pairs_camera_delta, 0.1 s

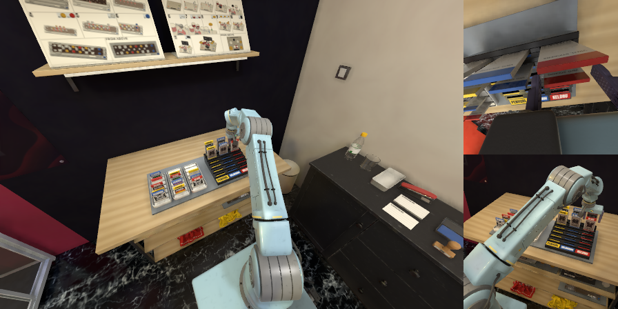R -10 -79 988, -8 65 76, 89 -30 35, 72. Base. Camera 739, 0 -76 -65

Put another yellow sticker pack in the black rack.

position x=-2 y=-21 z=-19 rotation rx=+0.0 ry=+0.8 rz=+0.7 | base forward=+0 left=+0 turn_left=+0.0
